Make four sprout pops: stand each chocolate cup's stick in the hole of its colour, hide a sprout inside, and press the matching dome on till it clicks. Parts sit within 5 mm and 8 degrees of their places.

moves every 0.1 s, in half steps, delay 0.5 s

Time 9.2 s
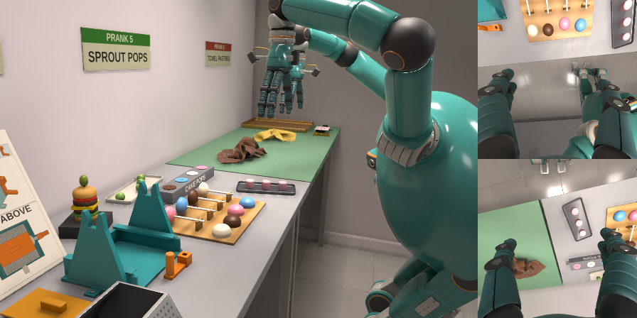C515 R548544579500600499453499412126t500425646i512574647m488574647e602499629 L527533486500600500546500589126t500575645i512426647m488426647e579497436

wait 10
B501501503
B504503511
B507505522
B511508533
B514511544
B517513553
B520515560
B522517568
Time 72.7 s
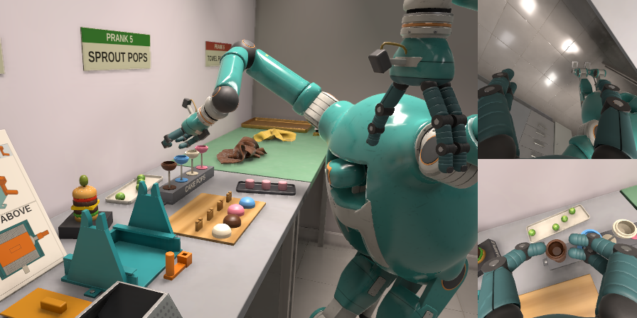C515 R454570535433564538555507584031t500475630i512523631m488523631e505503580 L563533386500600500465500594126t500575645i512426647m488426647e634497391

hold
R500500500
Rm500501500
Rt500494506i500506506m500506506
Rt500479515i500521514m500522514
Rt500462516i500539516m500539515
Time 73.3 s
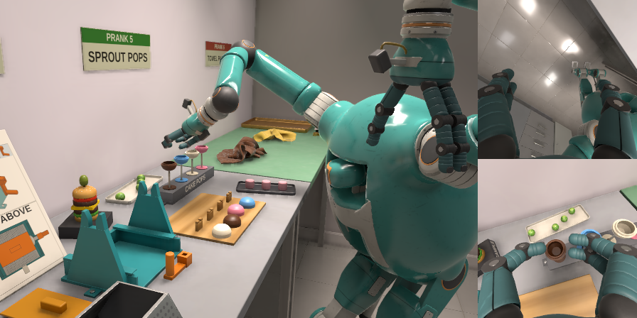C515 R454570535434564539555507583031t500475630i512523631m488523631e505503580 L563533386500600500465500594126t500575645i512426647m488426647e635497391

Rt500462509i500542508m500542508
Rt500475502i500528501
Rt500485499i500513499
hold
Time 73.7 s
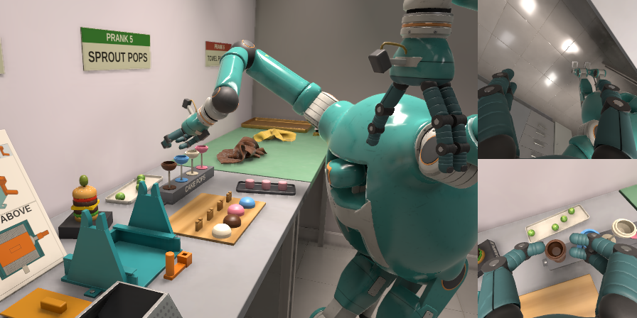C515 R454570536434564539555507583047t500468637i512531638m488532639e505503580 L563533386500600500465500594126t500575645i512426647m488426647e634497391

Rt500497499i500501500m500501500
Rt500504499i500496500m500495500
R498500500500500498500t500512499i500488500m500488500
R495500503499500496500i500489500m500488500
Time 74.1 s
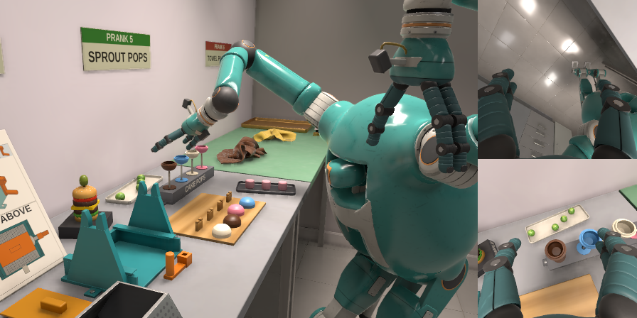C515 R454570536434564539555507583126t500428647i512573647m488573647e505503580 L563533386500600500465500594126t500575645i512426647m488426647e634497391

R486502511494502491500t500510500i500490500m500489500
R474504520489502486500t500507500i500490500m500489500
R460506530483504481500t500506500i500489500m500489500
R451508536480504474500t500505500i500490500m500489500
R447514539479506470500t500506500i500489500m500489500
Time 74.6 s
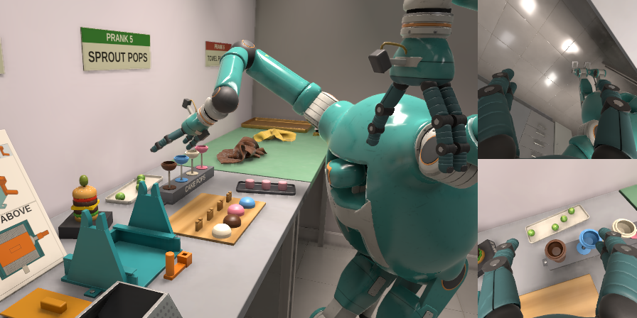C515 R454570536435565539555506583110t500436646i512563647m488563647e505503580 L563533386500600500465500594126t500575645i512426647m488426647e634497391

R447520539478506468500t500507500i500489500m500489500
R449530536476506469500t500508500i500489500m500488500e495522513
R451538536477506470500t500509500i500489500m500488500e491522504
R455544535477506470500t500509500i500488500m500488500
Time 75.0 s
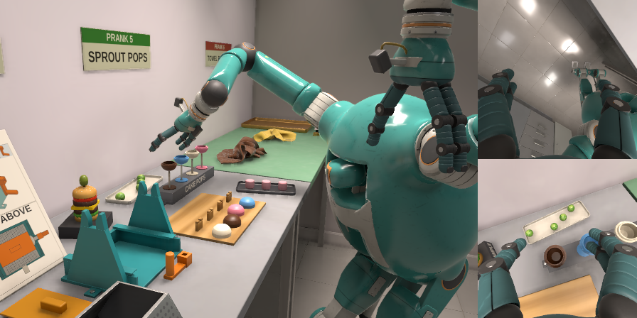C515 R448571541443575534558507581092t500443646i512553647m488551647e507506588 L563533386500600500465500594126t500575645i512426647m488426647e635497391

R456546533477504470500t500509500i500488500m500488500
R456546531479504472500t500509500i500489500m500494500
R458544530482504473500t500512500i500494500m500495500
R465536525485504481500t500512500i500496500
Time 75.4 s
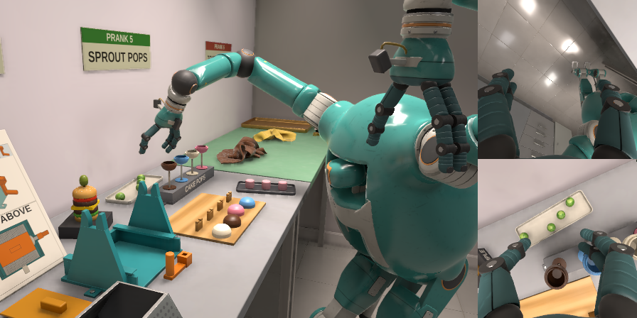C515 R436578550467592520564506576067t500453646i512538647m488536647e505511591 L563533386500600500465500594126t500575645i512426647m488426647e634497391

R474528520489504486500t500502499i500497499
R485516514494502493500t500503499i500495499m500495499
R493508506t500504500i500499500m500499500
R498502500500500500500t500503500i500499500m500498500
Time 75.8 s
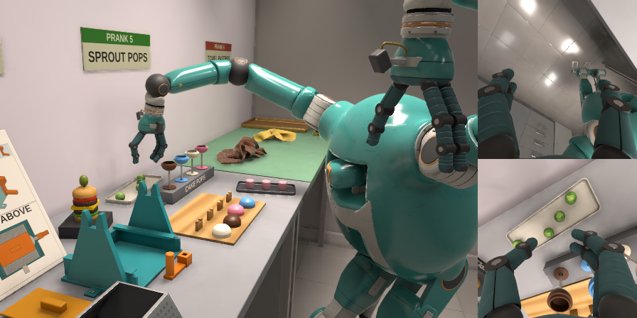C515 R428588556489599505568504573044t500464646i512526647m488526647e500520587 L563533386500600500465500594126t500575645i512426647m488426647e635497391

Rt500506499i500497499m500497499
Rt500501500i500501500m500501500
Rt500502500
hold
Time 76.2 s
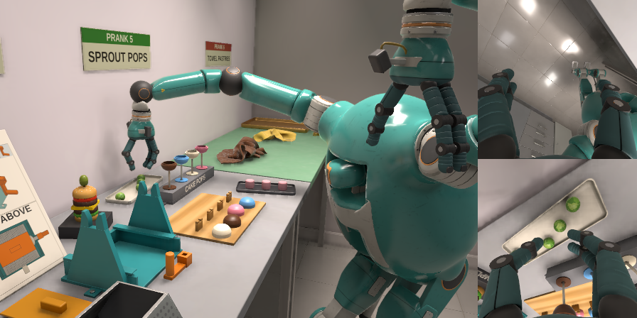C515 R424592559495600500569503572034t500471645i512522646m488522647e496525584 L563533386500600500465500594126t500575645i512426647m488426647e634497391

R500504502
R499514504
R499532504
R499546504
R499550502
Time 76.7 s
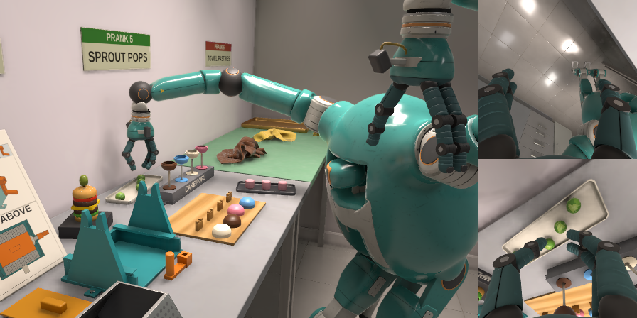C515 R424593559495600500569503572031t500475645i512523647m488523647e496525584 L563533386500600500465500594126t500575645i512426647m488426647e634497391

R498544500t500503500i500496500m500496500
R498528500t500504500i500495500m500495500
R500514500t500504500i500495500m500495500
Rt500504500i500495500m500495500
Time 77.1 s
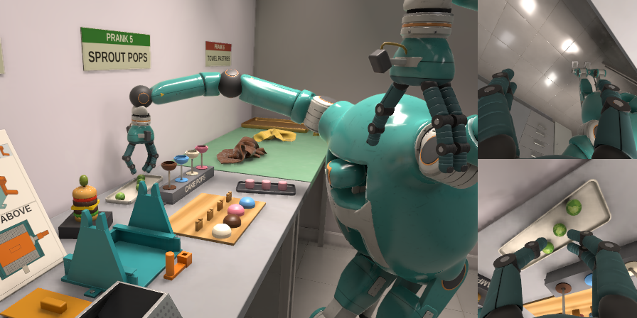C515 R424599560495600500570503572030t500475645i512523647m488523647e496528584 L563533386500600500465500594126t500575645i512426647m488426647e634497391

Rt500504500i500495500m500495500
Rt500499500i500499500m500495500
Ri500501500m500495500
Rt500502499i500498499m500499499
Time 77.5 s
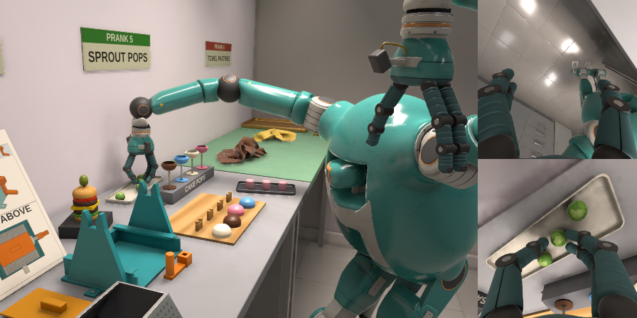C515 R423605560495600500569503572022t500479645i512518647m488518647e495531584 L563533386500600500465500594126t500575645i512426647m488426647e634497391

Rt500507499i500495499m500498499
Rt500506499i500496499m500500499
R498498500t500504499m500499499
R500492500m500498499
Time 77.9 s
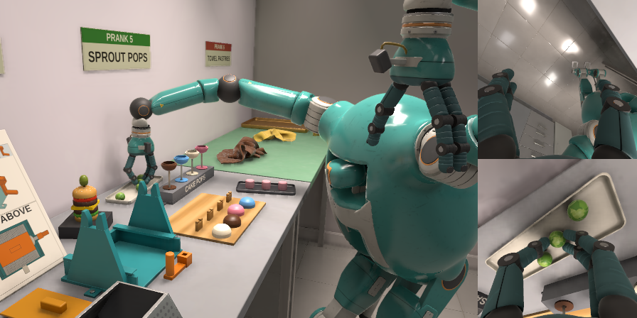C515 R424605560495600500569503572020t500479645i512517647m488514647e495531584 L563533386500600500465500594126t500575645i512426647m488426647e634497391

R503480497m500497499
R510464491i500496499
R522444480
R536430469501500498500t500504499e518452508
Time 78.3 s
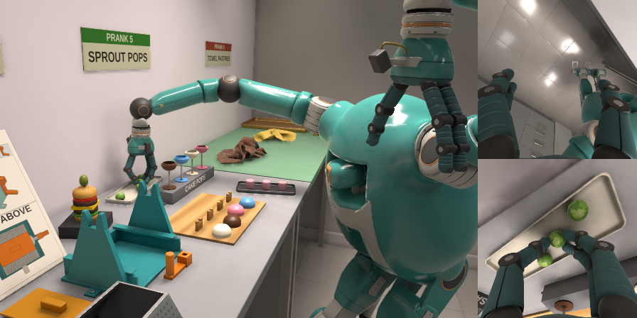C515 R423605560495600500569503572017t500481645i512516647m488515646e495531584 L563533386500600500465500594126t500575645i512426647m488426647e634497391

R546420459
R554418451499500496500
R558420450499500496500i500496499
R556426450501500496500i500495498m500497499
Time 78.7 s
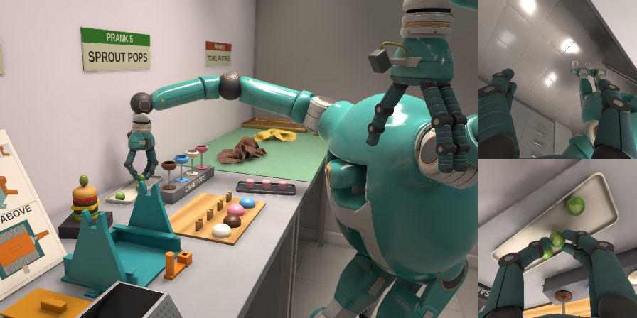C515 R426598558495600500569503572017t500481645i512516647m488514646e497527585 L563533386500600500465500594126t500575645i512426647m488426647e634497391

R558442448t500505498
R556464448499500496500
R547486456
R537500465m500497499
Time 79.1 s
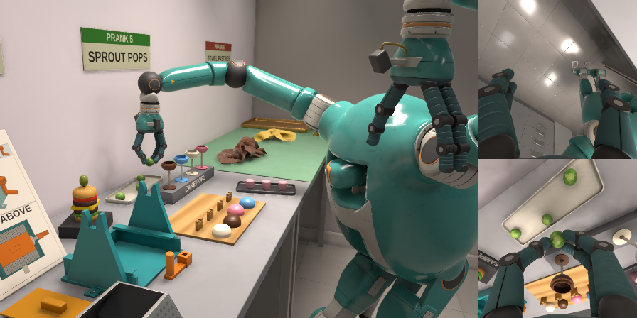C515 R437581548497600500570502572017t500481645i512516647m488514646e501516588 L563533386500600500465500594126t500575645i512426647m488426647e634497391

R522506480
R510504491
R503502497500500498500
hold
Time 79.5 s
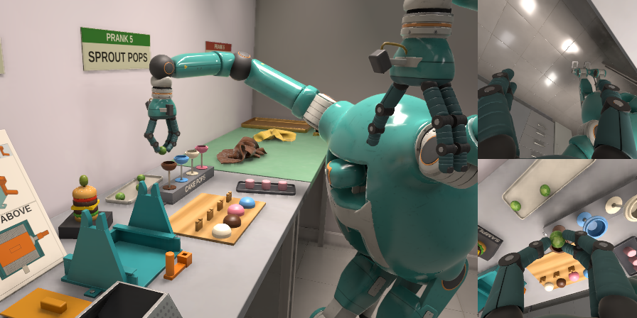C515 R449572536499600500570501572016t500482645i512516646m488514646e504511588 L564533386500600500465500594126t500575645i512426647m488426647e634497391

hold
R500502500
R502506500
R502514500e502496500
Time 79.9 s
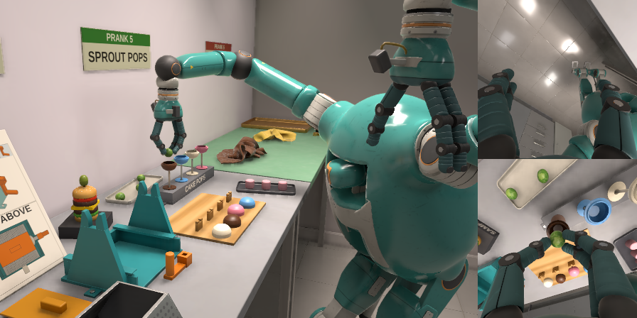C515 R452573534500600500570500572016t500482645i512515646m488514646e504511588 L563533386500600500465500594126t500575645i512426647m488426647e634497391

R502522500
R502522500
R502520500
R500512500
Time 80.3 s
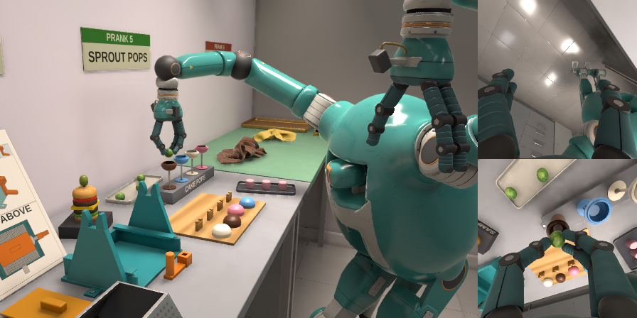C515 R452573534500600500570500572015t500482645i512515646m488514646e504511587 L563533386500600500465500594126t500575645i512426647m488426647e634497391

R500508500t500503499i500496499
Rt500501500i500499500m500499500
Rt500499500i500501500m500501500
Rt500498500i500502500m500502500
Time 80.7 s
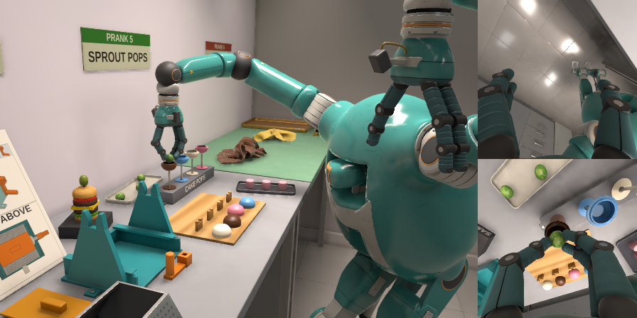C515 R452578534500600500570500572015t500482645i512515646m488514646e503512588 L563533386500600500465500594126t500575645i512426647m488426647e634497391

Rt500497500i500503500m500504500
hold
Rt500499500i500503500m500504500
Rm500503500
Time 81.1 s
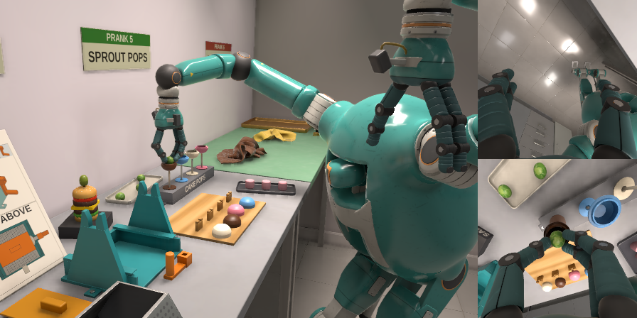C515 R452579534500600500570500572018t500481645i512516647m488515646e503512588 L563533386500600500465500594126t500575645i512426647m488426647e634497391

Rm500503500
Ri500501500
Rt500499500
hold
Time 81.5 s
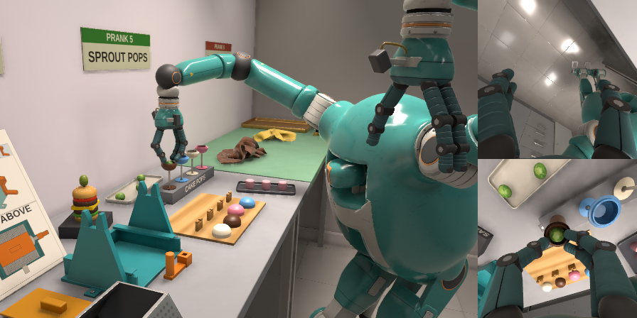C515 R452579534500600500570500572023t500479645i512519647m488518646e503512588 L563533386500600500465500594126t500575645i512426647m488426647e634497391

hold
hold
hold
hold
